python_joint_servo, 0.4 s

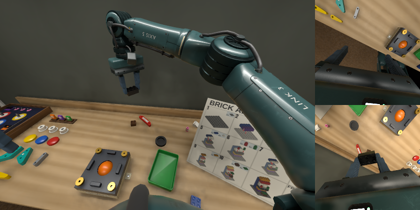R joints 110 -3 -89 52 -75 102 26, 517 41 1147, 0 -1 -100, -51 86 -1, 46. L joints 144 88 -120 119 104 -110 33, 321 399 1102, 1 -1 -100, 0 -100 1, 110. Torso joints 409. Base. Camera 116 -11 1352, 80 -11 -59, -14 -99 0
right.servo_j([1.913, -0.055, -1.552, 0.904, -1.304, 1.785, 0.452])
right.gripper.move(0.046)
left.servo_j([2.521, 1.536, -2.093, 2.082, 1.820, -1.913, 0.584])
left.gripper.move(0.110)
torso.move(0.409)
base.move(0.000, 0.000, 0.000)

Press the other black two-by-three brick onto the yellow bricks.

right.servo_j([1.968, 0.262, -1.549, 1.247, -1.245, 1.821, 0.588])
right.gripper.move(0.036)
left.servo_j([2.523, 1.537, -2.092, 2.081, 1.820, -1.914, 0.583])
